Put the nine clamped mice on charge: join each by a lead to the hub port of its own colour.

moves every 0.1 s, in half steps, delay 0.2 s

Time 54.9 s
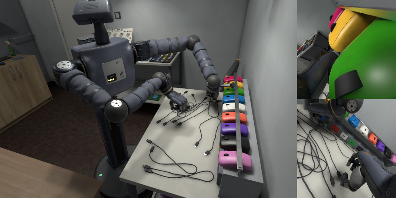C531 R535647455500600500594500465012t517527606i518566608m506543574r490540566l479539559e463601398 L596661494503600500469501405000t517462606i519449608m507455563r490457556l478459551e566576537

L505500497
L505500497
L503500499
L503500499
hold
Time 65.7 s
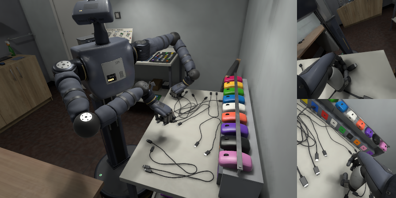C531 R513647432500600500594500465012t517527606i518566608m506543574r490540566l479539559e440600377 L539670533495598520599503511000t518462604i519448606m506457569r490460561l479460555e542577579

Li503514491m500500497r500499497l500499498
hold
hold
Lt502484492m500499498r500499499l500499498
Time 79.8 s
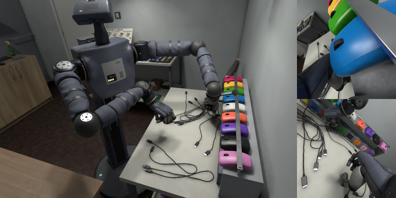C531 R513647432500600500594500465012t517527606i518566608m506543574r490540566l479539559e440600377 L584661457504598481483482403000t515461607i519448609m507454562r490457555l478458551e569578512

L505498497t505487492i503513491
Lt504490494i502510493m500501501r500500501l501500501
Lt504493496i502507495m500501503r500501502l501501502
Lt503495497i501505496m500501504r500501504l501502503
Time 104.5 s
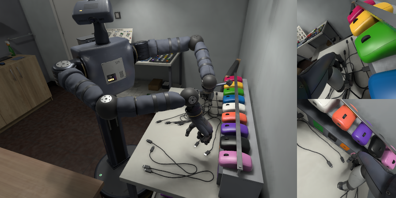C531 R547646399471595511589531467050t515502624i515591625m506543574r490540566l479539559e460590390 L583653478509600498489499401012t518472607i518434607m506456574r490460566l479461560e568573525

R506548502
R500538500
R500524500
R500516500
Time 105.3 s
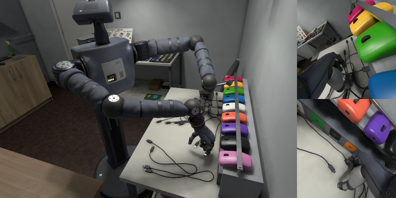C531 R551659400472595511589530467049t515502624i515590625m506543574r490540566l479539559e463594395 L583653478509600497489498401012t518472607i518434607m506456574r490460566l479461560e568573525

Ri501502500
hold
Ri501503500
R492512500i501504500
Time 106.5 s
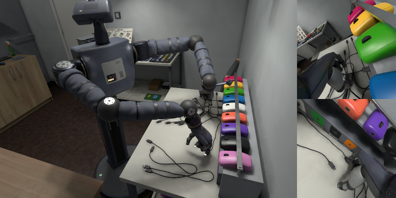C531 R547659399474596510590528467052t515502624i516595625m506543574r490540566l479539559e459595391 L583653478509600497489498401012t518472607i518434607m506456574r490460566l479461560e568573525

R483514495
R481512494i499496501
R481512494
R487506494i500499500
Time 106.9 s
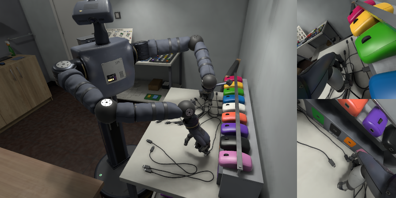C531 R545659398473596510590529467050t515502624i515592625m506543574r490540566l479539559e457595389 L583653478509600497489498401012t518472607i518434607m506456574r490460566l479461560e568573525

R489498496i500501500
R488498498
R489500496
R489500496
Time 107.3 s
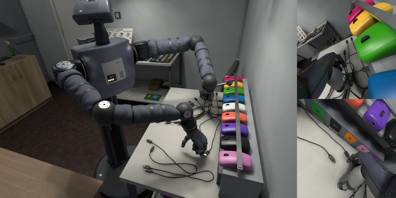C531 R542661397471595511589531467050t515502624i515591625m506543574r490540566l479539559e455595387 L583653478509600497489499401012t518472607i518434607m506456574r490460566l479461560e568573525

R489500496
R489500496
R489500496
R489500496
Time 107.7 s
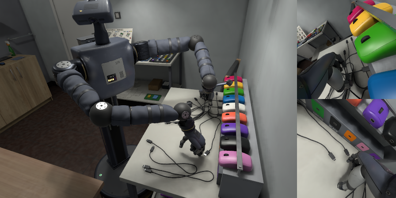C531 R539661397471595511589531466050t515502624i515591626m506543574r490540566l479539559e453595385 L583653478509600497489499401012t518472607i518434607m506456574r490460566l479461560e568573525

R489500496i501500500
R489500496
R489500496
R489500496
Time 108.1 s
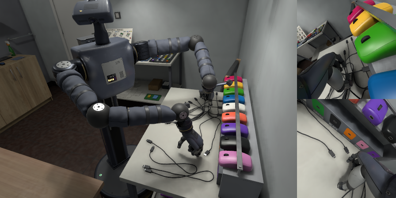C531 R537661396471595511589531467050t515502624i515591626m506543574r490540566l479539559e451595383 L583653478509600498489499401012t518472607i518434607m506456574r490460566l479461560e568573525

R490500497
R494500500i499500500
hold
hold
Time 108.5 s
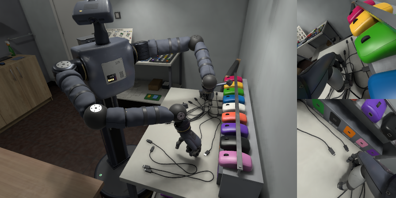C531 R535661395471595511589531466050t515502624i516591626m506543574r490540566l479539559e449595381 L583653478509600498489499401012t518472607i518434607m506456574r490460566l479461560e568573525

R500484500
R500466500
R500450500
R498444499
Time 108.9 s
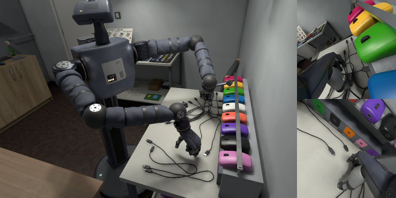C531 R535659395471595511589531467050t515502624i515591626m506543574r490540566l479539559e448595381 L583653478509600498489499401012t518472607i518434607m506456574r490460566l479461560e568573525

R500448500
R499460502
R499478502
hold
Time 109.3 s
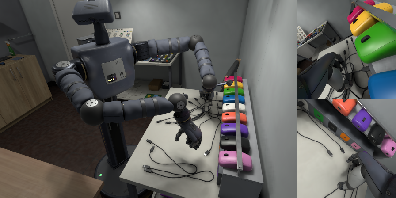C531 R535648395471595511589531466050t515502624i515591626m506543574r490540566l479539559e448589379 L583653478509600498489499401012t518472607i518434607m506456574r490460566l479461560e568573525

hold
R517506505497500495500
R534514511497500491500
R553524519496500486500
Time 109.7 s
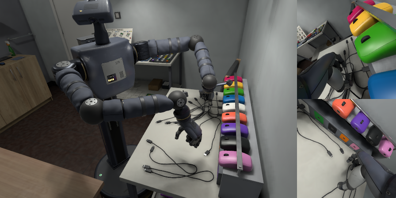C531 R535646395471595510589530466050t515502624i515591626m506543574r490540566l479539559e448587379 L583653478509600498489499401012t518472607i518434607m506456574r490460566l479461560e568573525

R564532522493500483500
R568540523493500481500
R560544521493500483500
R538546514495500488500
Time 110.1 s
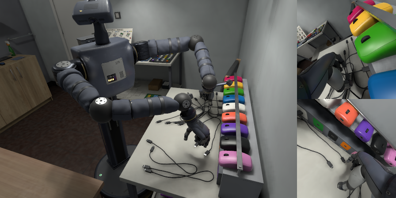C531 R547652399482598507592520466050t515502624i515591626m506543574r490540566l479539559e454590384 L583653478509600498489499401012t518472607i518434607m506456574r490460566l479461560e568573525

R515542505
R503532499
R500516500
R500510500
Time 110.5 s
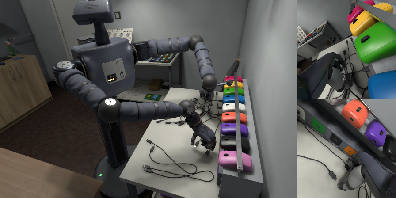C531 R555661402488599504593513465050t515502624i515591626m506543574r490540566l479539559e459596391 L583653478509600497489499401012t518472607i518434607m506456574r490460566l479461560e568573525

R500508500
R498506499
R498504499
Ri501500500
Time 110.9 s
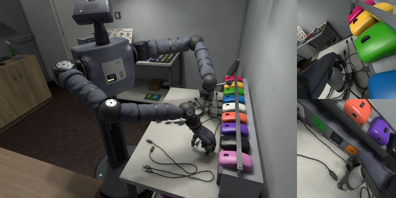C531 R555663402489599504593512465050t515502624i514591626m506543574r490540566l479539559e460597392 L583653478509600497489499401012t518472607i518434607m506456574r490460566l479461560e568573525

hold
R496504499
R487504502e488510492
R476504503
R468504501
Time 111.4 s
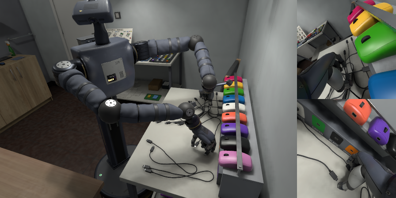C531 R555663401489599504593512465050t515502624i515591625m506543574r490540566l479539559e459597392 L583653478509600497489499401012t518472607i518434607m506456574r490460566l479461560e568573525

R466504500
R468502502i500497500
R470502503
R468504501i500497500
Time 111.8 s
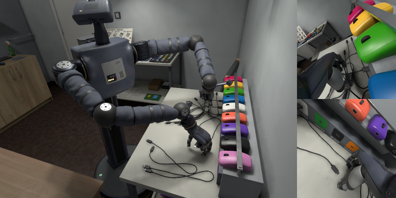C531 R549663402490599504593511465051t515502624i515593625m506543574r490540566l479539559e454599387 L583653478509600497489499401012t518472607i518434607m506456574r490460566l479461560e568573525

R470500501i500497500
R481490500
R496474501
R504458501i500501500
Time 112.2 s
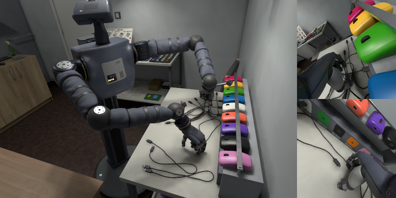C531 R543663403489599504593512465050t515502624i515591625m506543574r490540566l479539559e450599383 L583653478509600497489499401012t518472607i518434607m506456574r490460566l479461560e568573525

R504452501
R503456499
R503466499i500501500
R500482500
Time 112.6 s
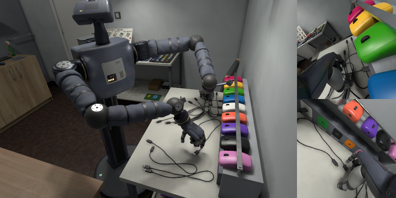C531 R543656403489599504593512465049t515502624i515590625m506543574r490540566l479539559e449594382 L583653478509600497489499401012t518472607i518434607m506456574r490460566l479461560e568573525

hold
hold
R500500500
R497500501 L497500497500502500500t500499499
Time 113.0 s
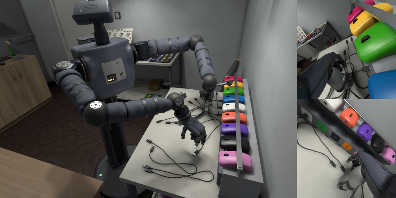C531 R543651402488599504593512465050t515502624i515591625m506543574r490540566l479539559e450592381 L583653478509600497489499401012t518472607i518434607m506456574r490460566l479461560e568573525

R481498507499504497500 L491500481500514500500t500497498i500503499m500500499r500500499l500500499
R461496511499506497500 L483502461501530498500t500500499i499500500m500500501r500499500l501500500
R438496516499510496500 L473502439501548498500t500497499i500503499m500500499r500500499l500500499
R423496524497512495500 L466504422503562499500t500494498i501505498m500500497r500500497l501499498
R411494529497514495500 L463504411501570498500t500493498i501507498l501500497e498490434
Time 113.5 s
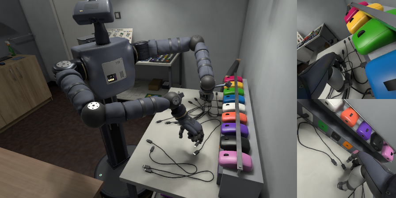C531 R539651404490599504592511463050t515502624i515591625m506543574r490540566l479539559e447592379 L582653474509599497478499402009t518470606i518435607m506456574r490460566l479461559e569573522

R404492531497514495500e445510474 L462504406501574498500t500502501i500498501m500500502r500500501l500500501e493488437
R401494534497514495500 L461504404499576496500i499496502m500500502e493490441
R402494532497516495500 L458504405499576496500m500500502e491490443
R407494529497514497500 L459504403499576497500m500500501e492492453
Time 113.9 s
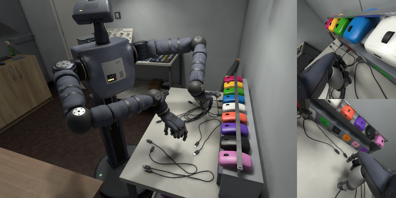C531 R521649410495600503588506454050t515502624i515591625m506543574r490540566l479539559e435593372 L574654455508599493433500426002t518465604i518440606m507456572r490460564l479461557e568572509

R418496529497512497500 L461506404499576497500e490494457
R434498523497510497500 L463506404499576497500
R453498517498508499500 L463504404496576499500
R474498509 L464504409496572499500
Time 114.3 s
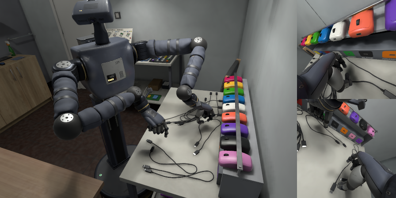C531 R501648416500600501583501445050t515502624i515591625m506543574r490540566l479539559e426595369 L565655434505599490403502475009t518470606i518436608m507456574r490460566l478461559e566570497

L467504418498566499500
R500500500500500500500 L475504433498552499500
L483502453496538501500
L491502474497520501500
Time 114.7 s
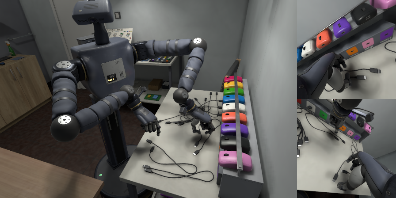C531 R494648418500600500581500442050t515502624i515591625m506543574r490540566l479539559e424596369 L557656414500599487404503528009t518470606i518436608m507456574r490460566l478461559e564569490

L498500493
hold
hold
L495510490
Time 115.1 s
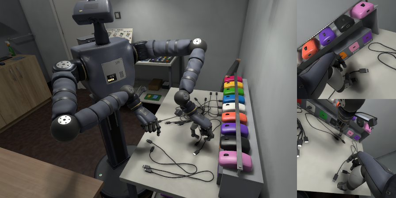C531 R494648418500600500581500442050t515502624i515591625m506543574r490540566l479539559e424596369 L554657407497599487411504545009t518470606i518436608m507456574r490460566l478461559e563570488

L490520478
L488530471
L488536471
L491536482
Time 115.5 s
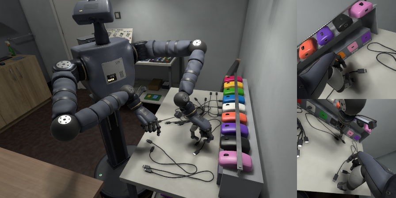C531 R494648418500600500581500442050t515502624i515591625m506543574r490540566l479539559e424596369 L553659405497599487411504545009t518470606i518436608m507456574r490460566l479461559e562571486

L495532494
L500526500
L502520501e497506495
L500516500
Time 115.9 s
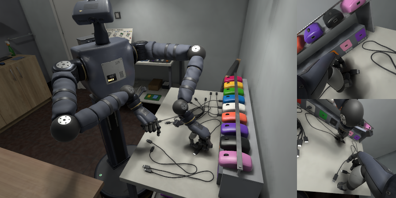C531 R494648418500600500581500442050t515502624i515591625m506543574r490540566l479539559e424596369 L551666401497599487411503545009t518470606i518436608m507456574r490460566l478461559e560577481

L499516502
L499514502t500501501
hold
Lt500502503
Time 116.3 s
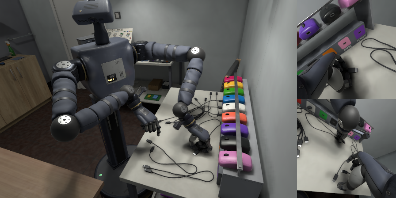C531 R494647418500600500581500442050t515502624i515591625m506543574r490540566l479539559e424596369 L551669401497599486411504545008t517469605i518436607m507456574r490460566l478461559e560578479

hold
Lt500498503i500504501
Lt500497502
Li500505500
Lt500497501i500505500
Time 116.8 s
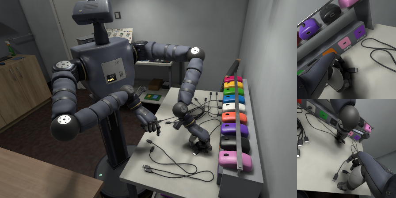C531 R494647419501600500581499442050t515502624i515591625m506543574r490540566l479539559e424596369 L551669401497599486411504545007t517469605i518437608m507456574r490460566l478461559e560578479

Li501505500
Lt500498501i500505500
Lt500498501i500505500
Lt500498501i500504500
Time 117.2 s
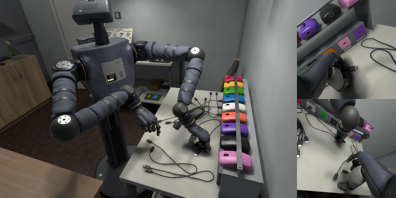C531 R494647418500600500581499442050t515502624i515591625m506543574r490540566l479539559e424596369 L551669401497599486411504545001t517465605i519443608m507456574r490460566l478461559e560578479

Lt500498501i500504500
Lt500498501i500504500
Lt500502502i500499501
Lt501495498i501505497m500500499r500500499l500500499
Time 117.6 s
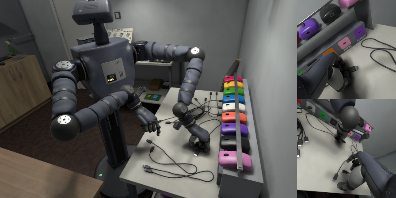C531 R494647418501600500581499442050t515502624i515591625m506543574r490540566l479539559e424596369 L552669401497599486411504545000t518463605i519447607m507456574r490460566l478461559e560578479

Lt501488494i502511493m500500497r500500497l501500497
Lt502484491i503515490
Lm500500497r500500497l501499497
Lm500500497r500500497l501499498
